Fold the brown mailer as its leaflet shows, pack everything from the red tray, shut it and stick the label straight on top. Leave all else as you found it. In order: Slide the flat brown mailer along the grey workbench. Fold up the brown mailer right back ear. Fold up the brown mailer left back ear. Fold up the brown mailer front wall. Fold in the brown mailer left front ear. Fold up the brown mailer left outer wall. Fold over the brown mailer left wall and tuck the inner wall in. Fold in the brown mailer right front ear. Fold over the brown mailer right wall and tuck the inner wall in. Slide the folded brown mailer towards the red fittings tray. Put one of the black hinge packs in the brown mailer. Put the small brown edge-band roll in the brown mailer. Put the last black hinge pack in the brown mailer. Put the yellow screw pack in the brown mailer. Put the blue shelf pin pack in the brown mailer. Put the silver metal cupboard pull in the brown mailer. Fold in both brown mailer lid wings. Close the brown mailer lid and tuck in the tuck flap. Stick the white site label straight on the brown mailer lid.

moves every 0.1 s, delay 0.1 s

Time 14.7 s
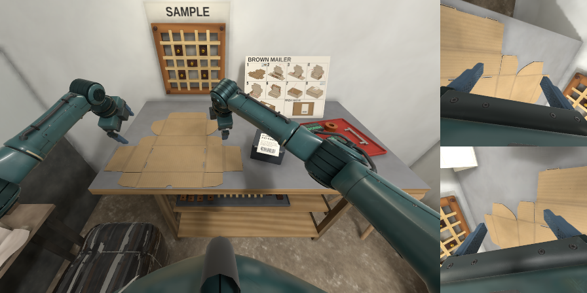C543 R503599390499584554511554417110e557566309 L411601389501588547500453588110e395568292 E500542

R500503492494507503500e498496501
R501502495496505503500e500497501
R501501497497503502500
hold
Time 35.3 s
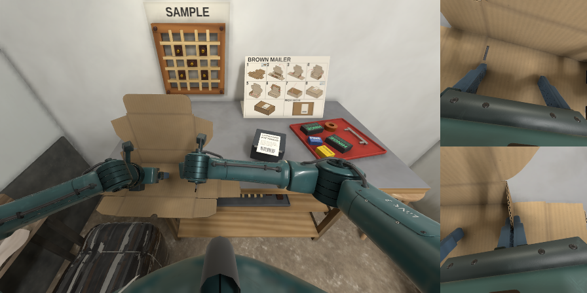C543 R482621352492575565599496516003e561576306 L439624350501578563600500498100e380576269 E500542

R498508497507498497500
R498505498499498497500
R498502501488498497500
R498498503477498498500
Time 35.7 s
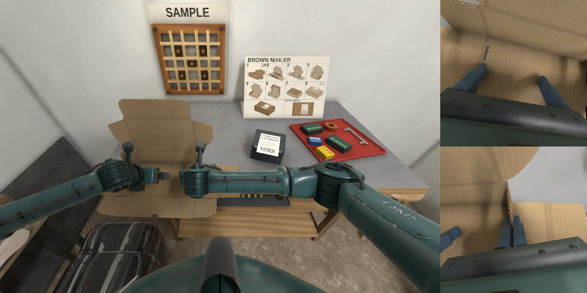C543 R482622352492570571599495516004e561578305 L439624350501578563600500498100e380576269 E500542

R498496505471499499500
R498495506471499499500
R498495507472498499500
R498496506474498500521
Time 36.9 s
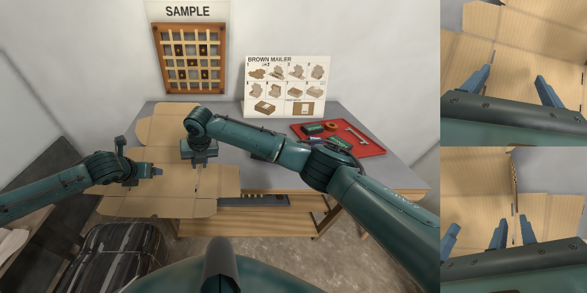C543 R482617350491598518598506518024e555568308 L436618349504580560600495499083e378572267 E500542

R493500485500503499500 L474495502491491486500
R491501493500505498511 L474497502491490485478
R490502498500506498500 L474497502491490485500
R490502501501507498508 L474497502491490485479
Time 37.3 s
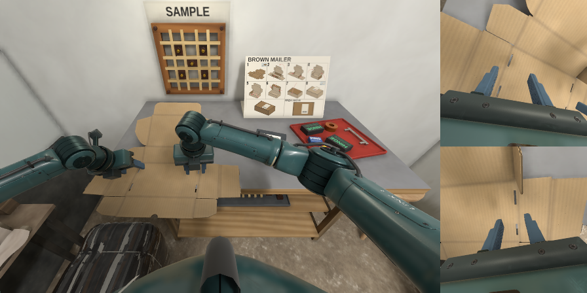C543 R479616344493598519599504512040e553570308 L424616350515585550596475515053e373565262 E500542

R490502502501507498500 L474496502491490485500
R490502502501506498507 L474497502491490485479
R490503502500505499500 L474496502491490485500
R490504503500505499508 L475496503491490485481
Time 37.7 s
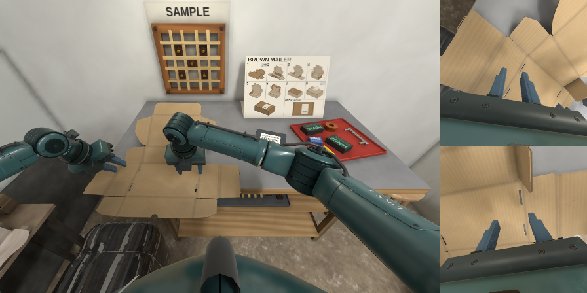C543 R474617345498598520600501503056e546569307 L413614351528587541584457533023e371561259 E500542

R491504504500505499500 L475497506490489484500
R491504504500504499507 L475499512489488483487
R492504505 L481504525488488482500
R493505506499501500508 L487509536489488481500e523517542
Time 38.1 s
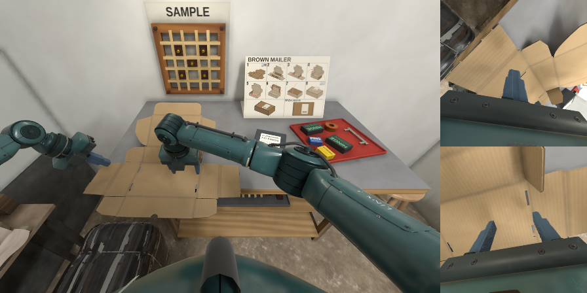C543 R470619347501598520600500496071e540568307 L402613356543584534564445554000e372562261 E500542

R495505506498501500500 L493511536490489484500
R496504504 L497509531493491488500
R496503503 L499508527494493491500
R496503504499500500507 L499508526495494492500
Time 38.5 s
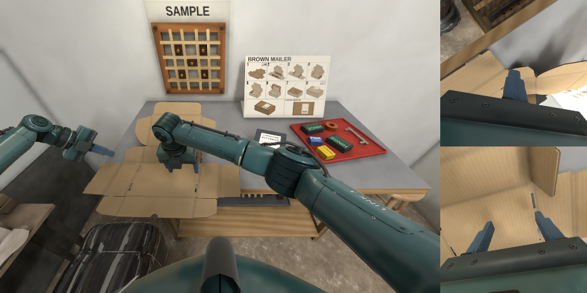C543 R468620349501598518600500495079e535567306 L399616370558576530541441570000e383568278 E500542

R495505506498500500500 L505513527498492495500
R495505506 L510516525500491499500
R497503504499500500500 L507512516501494501500
hold
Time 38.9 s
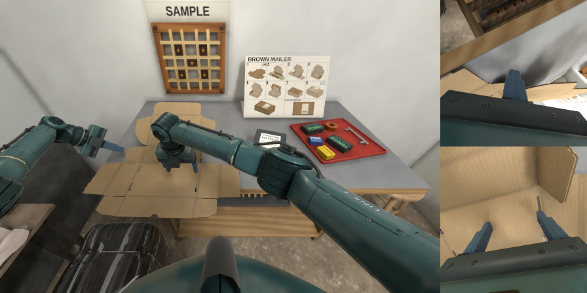C543 R466622351501599516600499495086e531566304 L402621381559573534529441575000e396568292 E500542

L499501501500499500500
hold
hold
hold
hold
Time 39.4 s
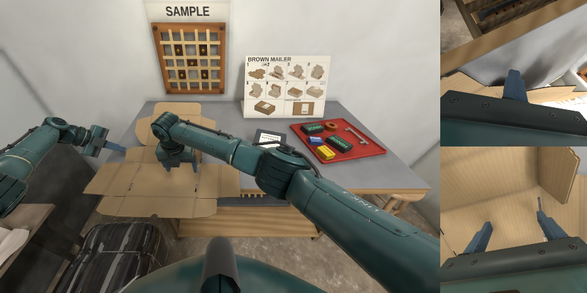C543 R466622351501599516600499495086e530566304 L402622382559573535528441575000e397568293 E500542

R500500499
hold
R500500499
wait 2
R499506500500499500500 L501501500499501500500
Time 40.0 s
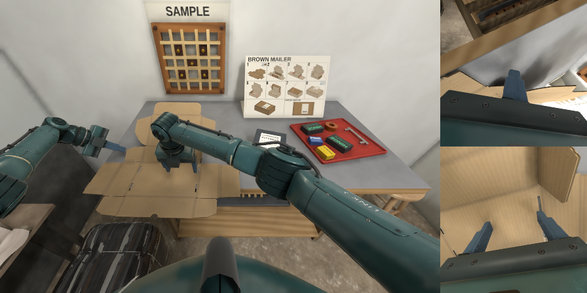C543 R466622351501599516600500495086e530566304 L402622381559573535528441575000e397568293 E500542

R498512500 L502502500499502499500
R498514500 L503502500
R499513499 L503502499499500499500
R499512499 L502503499
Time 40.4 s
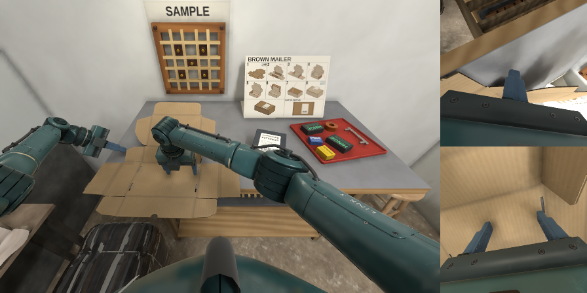C543 R465626351501599516600499496086e529567303 L403622381560573534529441575000e399567295 E500542

R500516499 L504503500
L511502498499502499500
R500516499 L516497495498505499500
L514488487498508502500
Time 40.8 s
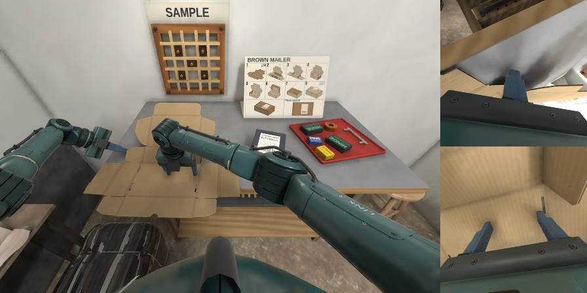C543 R465627352501599517600500496086e528568304 L405623381561573532529442576000e398569295 E500542

L514481479499512504500
L518482476500515507500
L523485478502516509500
L529490486505515510500e488495489
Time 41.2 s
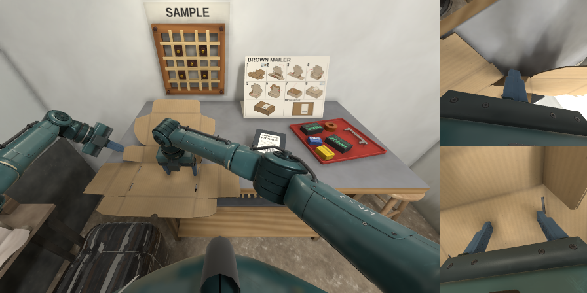C543 R465627352501599517600500496086e528568304 L411615373560577522545445570000e389569287 E500542

L532496494508514510500e494496495
L534503498508514509500
L533510500507512509500
L532514505506509507500
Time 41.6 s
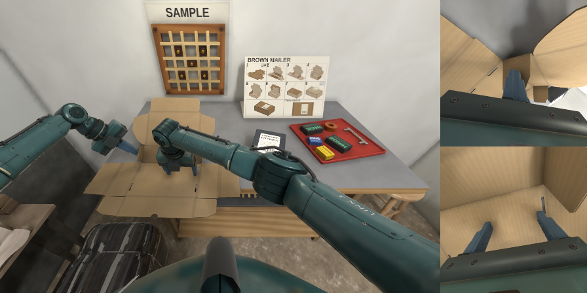C543 R465627352501599517600500496086e528568304 L425613368551584519567447553000e386568284 E500542

L528515508504507505500
L517511506502504503500
L503503504
L484494501498496497500
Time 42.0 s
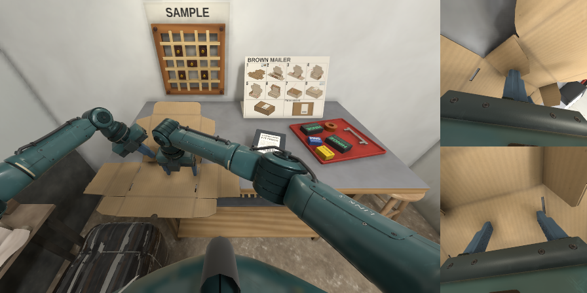C543 R465627352501599517600500496086e528568303 L436618370546587520576451541000e390571287 E500542

L468488499495492493500
L461489500492490491500
L461492500491488489500
L466497495491488490500
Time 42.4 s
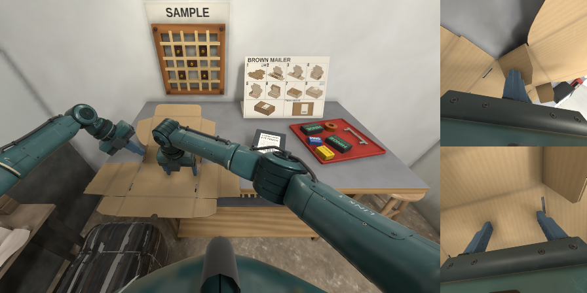C543 R465627352501599517600500496086e528568304 L426614369551584519568448552000e388569285 E500542

L471501487492491492500
L479502472495495495500e478495472
L486501458500499499500
L495504453508506506500
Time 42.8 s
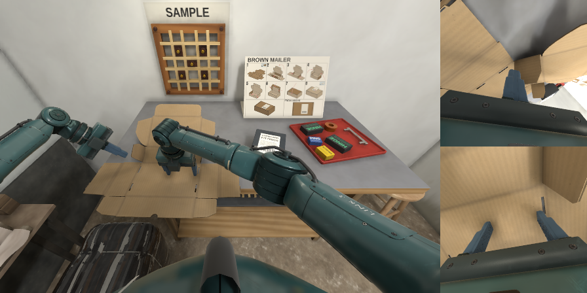C543 R465627352501599516600500496086e528568303 L413612362558579518553446565000e381568278 E500542

L504508455516512513500
L510510460520516516500
L512511465522517517500
L513512468523518518500
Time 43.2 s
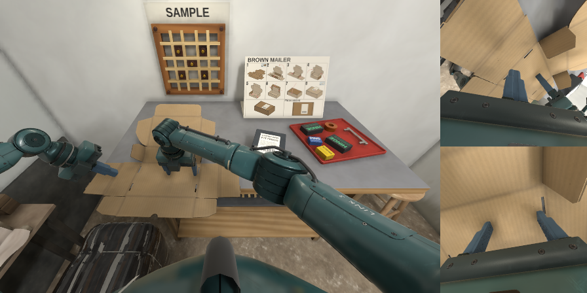C543 R465627352501599517600500496086e528568304 L414614342548584527570445545000e369560256 E500542

L513511469522518517500
L513509472520516515500
L511508476518514514500
L510507478516513513500
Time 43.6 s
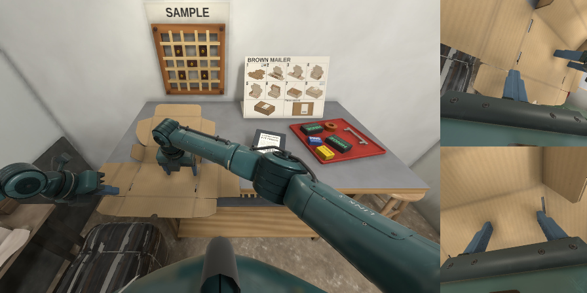C543 R465627352501599517600500496086e528568304 L420618328535582545590458507000e365547244 E500542

L509506481515511511500
L508505483514510510500
L508506483513510510500
L509506483513510510500
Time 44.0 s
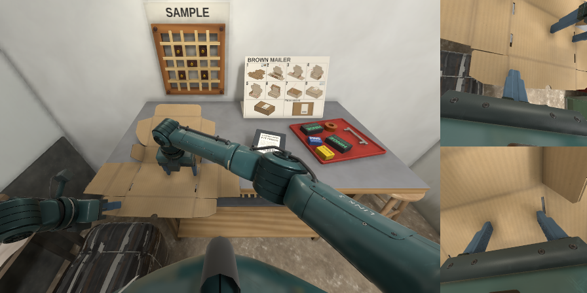C543 R465627352501599517600500496086e528568304 L424621319530576558595476483000e365540240 E500542

L512507484513510510500
L520512488512509509500
L529518493510507507500
L533522501506504504500
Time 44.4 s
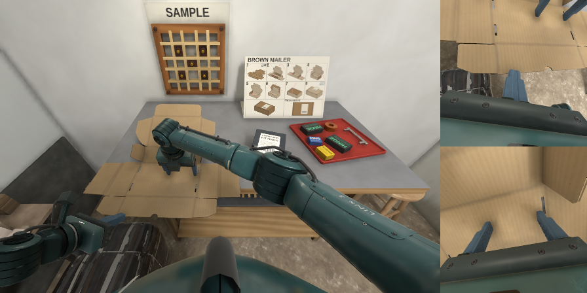C543 R465627352501599517600500496086e528568304 L430624311528568568594495466000e365543240 E500542

L531525509e509548519
L522524517
L512521521
L505514514
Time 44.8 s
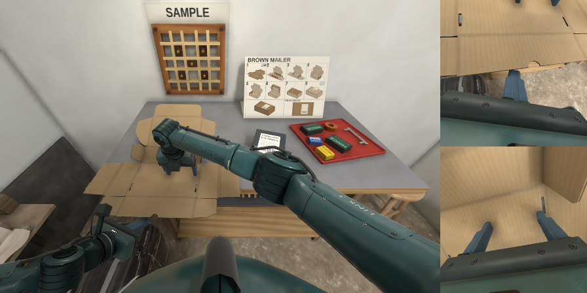C543 R465627352501599517600500496086e528568303 L443634314528565571593500463000e368563247 E500542

L501506506
hold
hold
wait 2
L499502502
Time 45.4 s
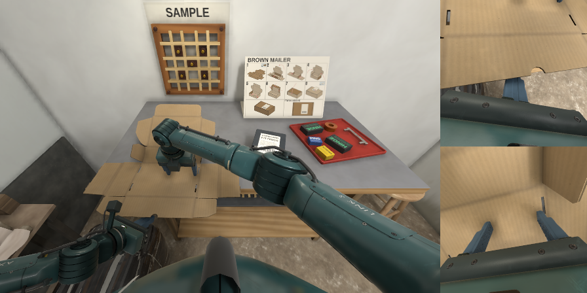C543 R465627352501599517600500496086e528568304 L445637317528565570593500463000e370567249 E500542

L499502503
L499502503
hold
hold
L499494501
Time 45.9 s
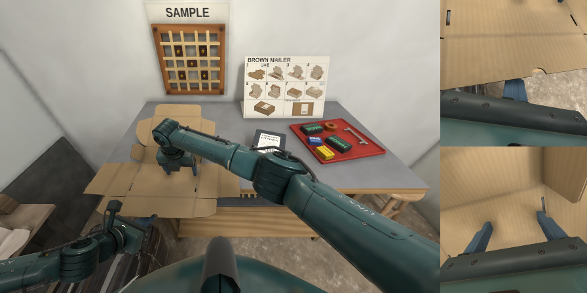C543 R465627352501599517600500496086e528568304 L445638317528565570593500463000e370567249 E500542

L499487501500501500500
L500485500
L502485498500502500500
L503484499500502500500
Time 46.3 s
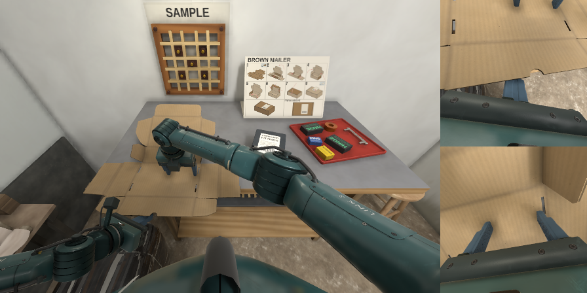C543 R465627352501599517600500496086e528568304 L445633317529565570592500462000e369564249 E500542

R499516500 L503483502500503500500
L503478507501504500500
L502474512501507499500
L500476517500511499500
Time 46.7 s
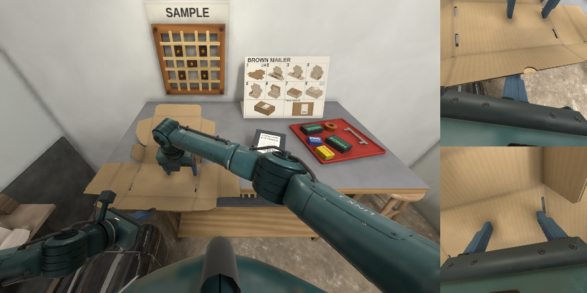C543 R465627352501599516600500496086e528568304 L446625317532565569591501458000e367559248 E500542

L497482519500514500500
L496487521500516500500
L496491522501516500500
L495494523501514500500
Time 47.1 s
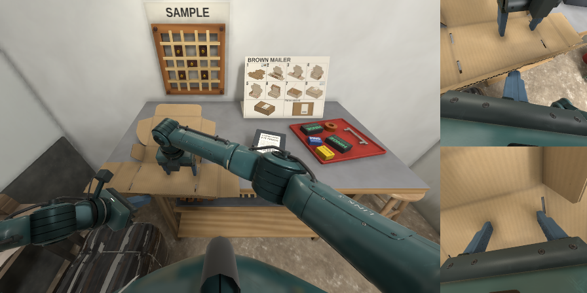C543 R465627352501599516600500495086e528568303 L446617324545566561581499441000e366553248 E500542

L495497523500512501500
L494499523500512501500
L496501525500513501500e505502520
L497501526499513501500e506502523
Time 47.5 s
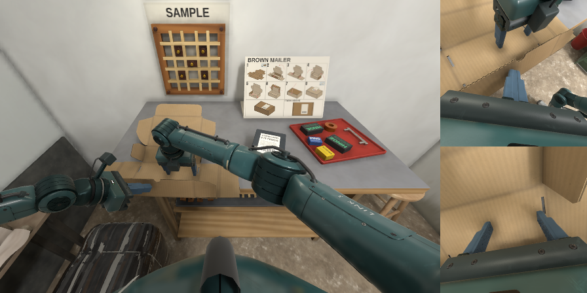C543 R465627352501599517600500495086e527568303 L445615332556566550567500425000e367552253 E500542

L499500519499509501500e504503515
L499502508500502500500
L498505493501494500500
L496507482501488500500
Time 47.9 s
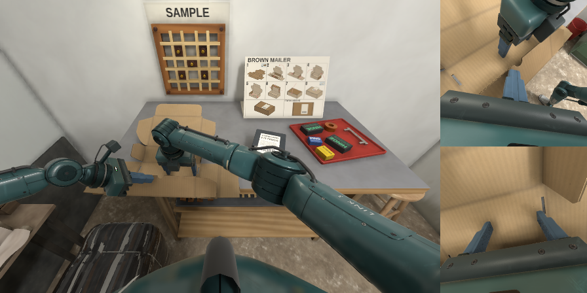C543 R465627352501599517600500495086e528568303 L445614339562566542557500418000e369553259 E500542

L497508477500486499500
L501506480499487499500
L503505483499488499500
L504506484500487499500
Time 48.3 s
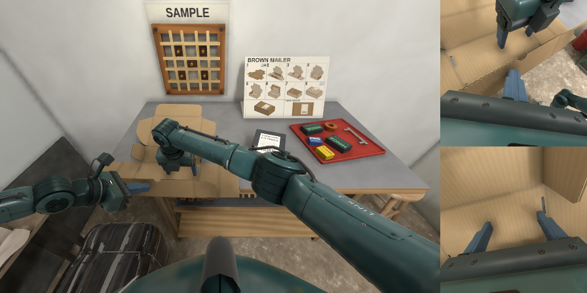C543 R465627352501599517600500495086e528568303 L444615330553565554571501429000e366550252 E500542

L503508483500485500500
L500508482499484499500
L492509480499485498500
L482510482495486498500
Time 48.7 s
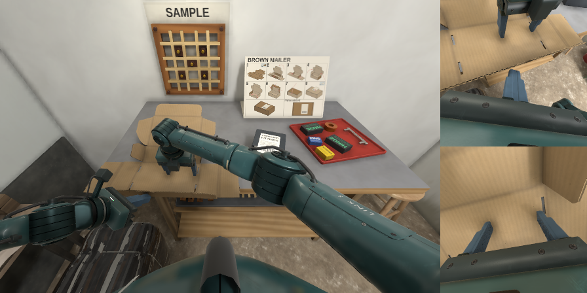C543 R465627352501599517600500495086e527568303 L446617322541565564584500446000e366552248 E500542

L475509492489484497500
L471508501483481496500
L468508504481479495500
L467508504480479494500
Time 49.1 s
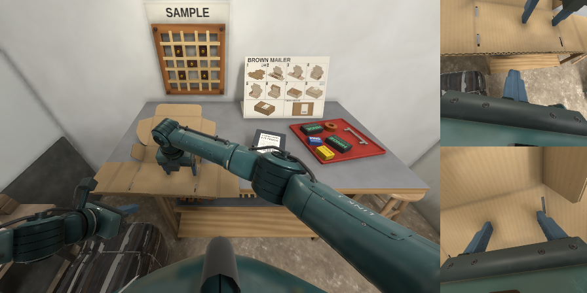C543 R465627352501599517600500495086e527568303 L436621317528573563595490469000e365548244 E500542

L467507504480479494500
L467507503480479495500
L468507502480478495500
L469507502479478494500
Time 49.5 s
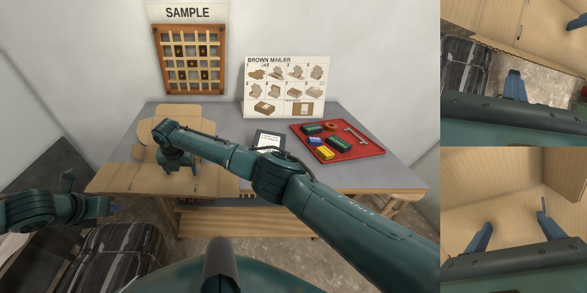C543 R465627352501599517600500495086e527568303 L422623318517587546597478505000e365546243 E500542

L469506503479479494500
L475505502483482495500
L487503501491490497500
L496502501
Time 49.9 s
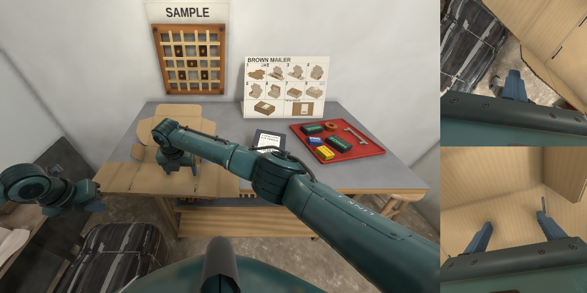C543 R465627352501599517600500495086e528568303 L409625319514596524588477541000e365547245 E500542

hold
hold
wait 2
L500503502
hold
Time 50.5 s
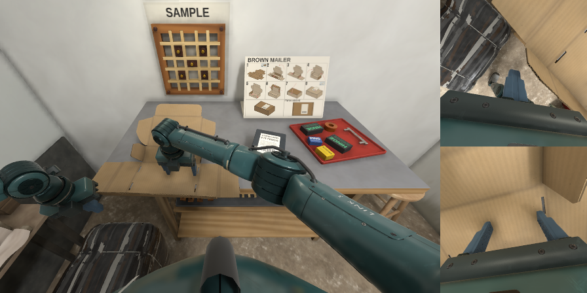C543 R465627352501599517600500495086e527568303 L408625319514597522587477544000e365547246 E500542

hold
hold
L496493514
L494484526499501500500
L499483531496502497500
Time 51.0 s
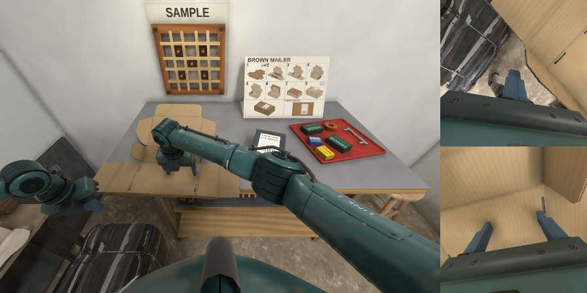C543 R465627352501599517600500495086e527568303 L408624321514596522587477544000e365548247 E500542

L506485531492502493500
L512487531491502492500
L517490529491501492500
L522494524492501492500
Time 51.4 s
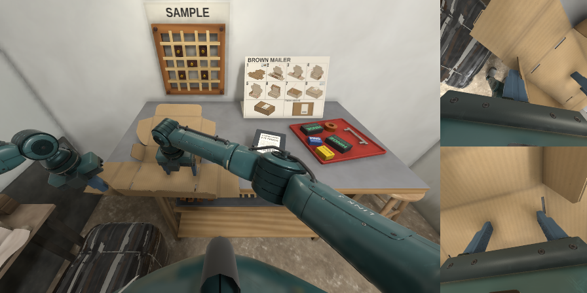C543 R465627352501599517600500495086e528568303 L410617333522597513586475543000e369554259 E500542

L527498517493501491500
L532503505492501491500
L534507494491502492500
L533510488492502494500
